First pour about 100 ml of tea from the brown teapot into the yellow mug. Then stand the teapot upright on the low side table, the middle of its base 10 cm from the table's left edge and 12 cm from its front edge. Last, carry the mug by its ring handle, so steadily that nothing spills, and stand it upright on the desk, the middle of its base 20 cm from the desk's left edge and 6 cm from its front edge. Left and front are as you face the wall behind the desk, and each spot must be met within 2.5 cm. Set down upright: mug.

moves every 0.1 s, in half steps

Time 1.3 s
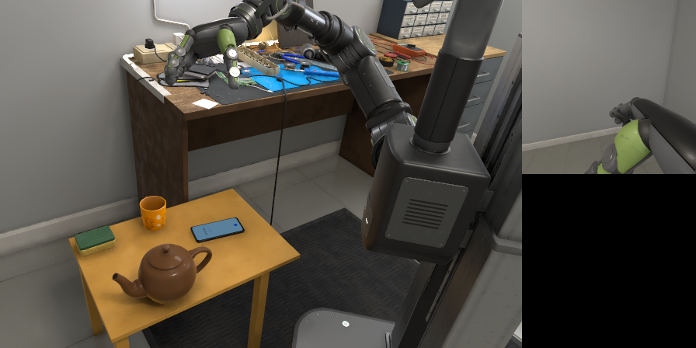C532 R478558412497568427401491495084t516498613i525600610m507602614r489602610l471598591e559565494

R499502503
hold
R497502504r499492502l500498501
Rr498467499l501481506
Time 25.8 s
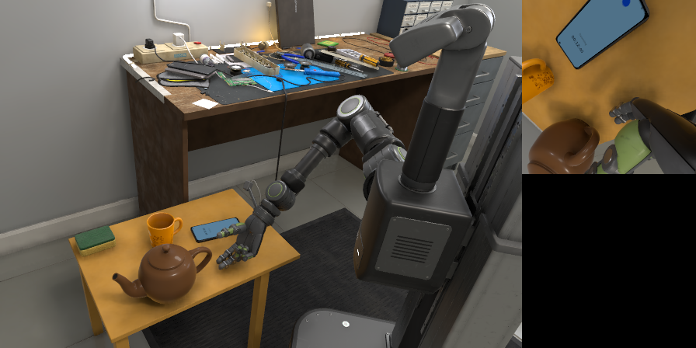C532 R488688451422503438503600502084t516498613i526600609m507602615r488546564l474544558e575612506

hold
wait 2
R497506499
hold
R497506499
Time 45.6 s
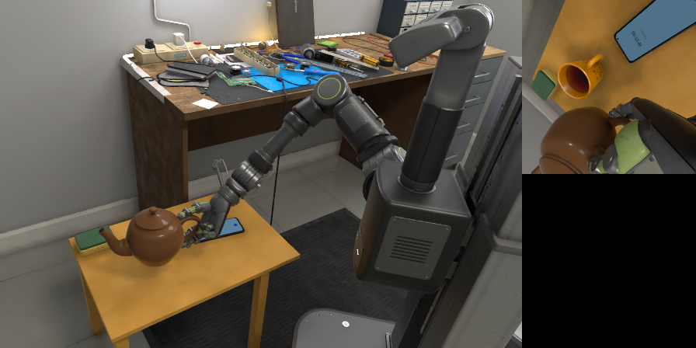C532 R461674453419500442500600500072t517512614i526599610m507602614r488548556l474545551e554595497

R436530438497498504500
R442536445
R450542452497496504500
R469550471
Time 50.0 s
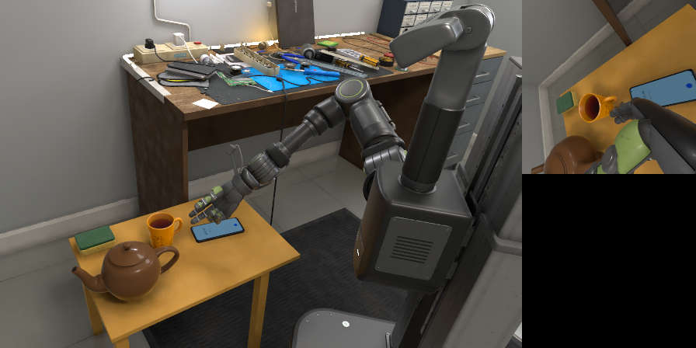C532 R470671469425522438478580556084t516498613i525600609m507602614r488547563l474543558e570598503

R499502537540492511500
R499504537540492511500
R499506537538492512500
R499510537538492512500
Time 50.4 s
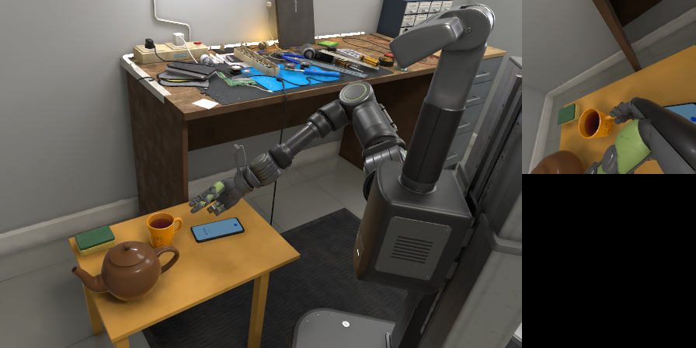C532 R470671476426532441469561573084t516498613i525600609m507602614r488547563l474543558e573602504

R499514537539494514500
R499516537540494513500
R499518537539494514500
R497518538538492512500
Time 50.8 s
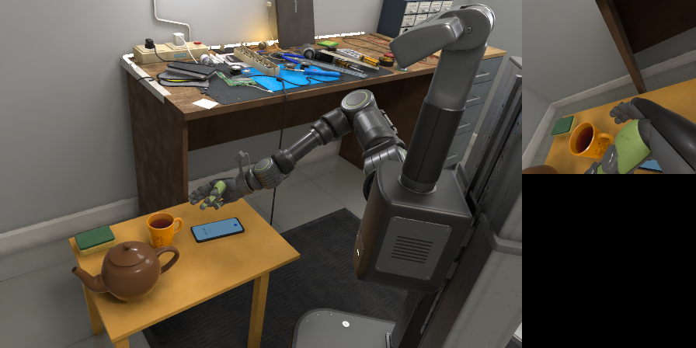C532 R470674483426541447461537584084t516498613i525600609m507602614r488547563l474543558e576607506

R499524537538492512500
R498524535540492511500
R497526533537494510500
R495526530532494510500
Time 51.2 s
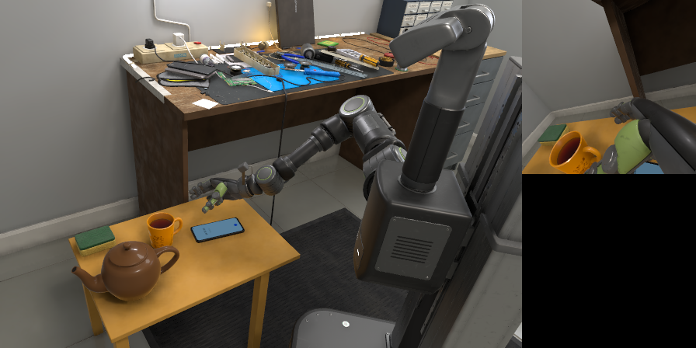C532 R470678490425548455455513588084t516498613i525600609m507602614r488547563l474543558e576612506

R487536518527496508500
R477546503519496506500
R472548490511498503500
R475540486
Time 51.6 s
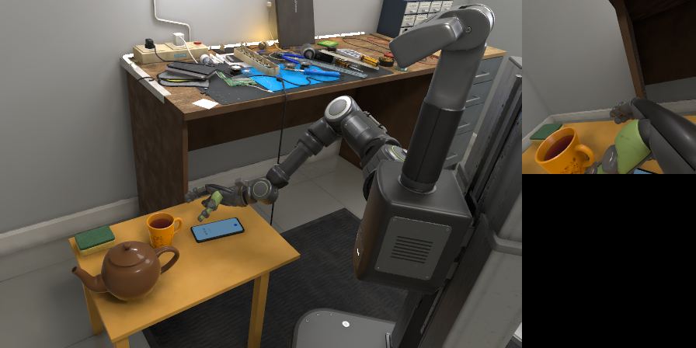C532 R466685490424550459452500588084t516498613i525600609m507602614r488547563l474543558e566612505

R484526490
R491514496500500500500
R498506501
hold
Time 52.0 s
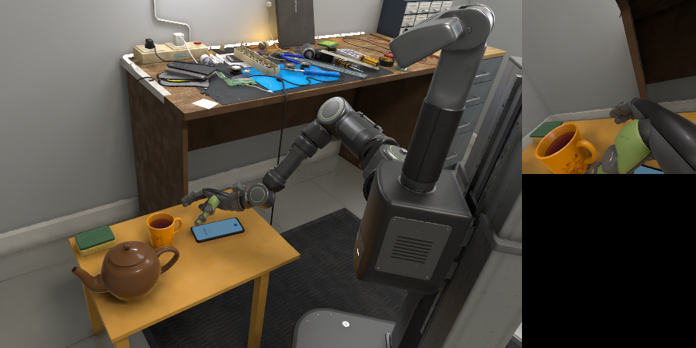C532 R464687489424550459452500588084t516498613i525600609m507602614r488547563l474543558e562613504

hold
hold
Rr500499503
Rr500498519l501499508
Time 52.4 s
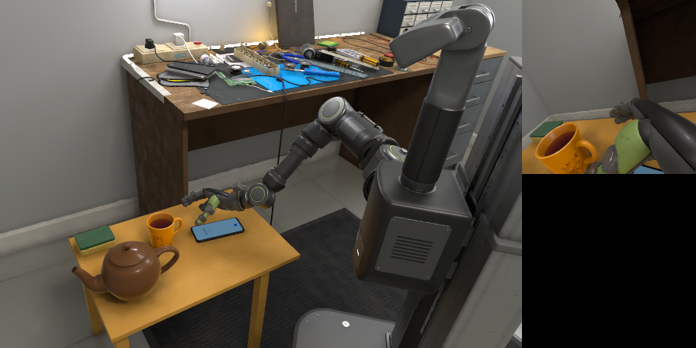C532 R464687489424550459452500588084t516498613i525600609m507602614r488546566l474543558e562613504

Rr499513540l500506527
Rr499543544l497530537
Rr500555526l496552524
Rr502541506l497547506
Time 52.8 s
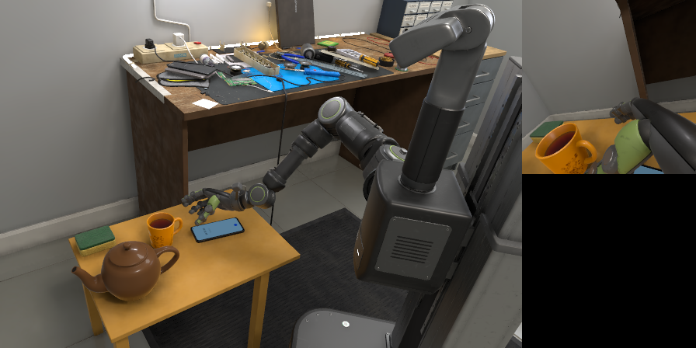C532 R464687489424550459452500588084t516498613i525600609m507602614r487590613l471580597e562613504

Rr502520497
Rr501507498l500510496
R495506498t500506501i500496502m500496500r500495500l501497501
R486514490t500512500i500491503m500490500r500488501l501491504
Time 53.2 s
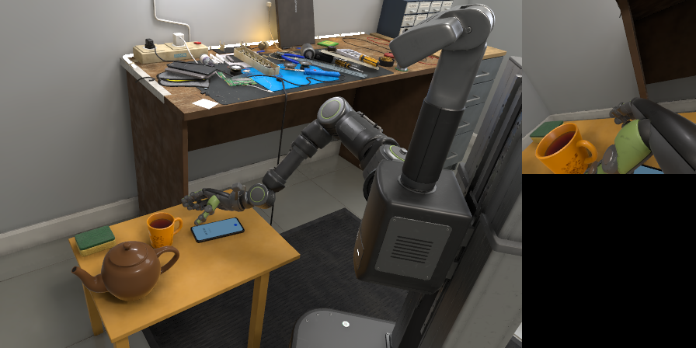C532 R464687489424550459452500588082t516501613i525599610m507600614r489596611l471592594e562613504

R477520482t500513500i500490503m500488500r500489500l501490504
R471522479t500511500i500492502m500488500r500489500l500490503
R472522481t500511500i500490502m500488500r500489500l500495502
R472522481t500511500i500489501m500488500r500490500l500495501
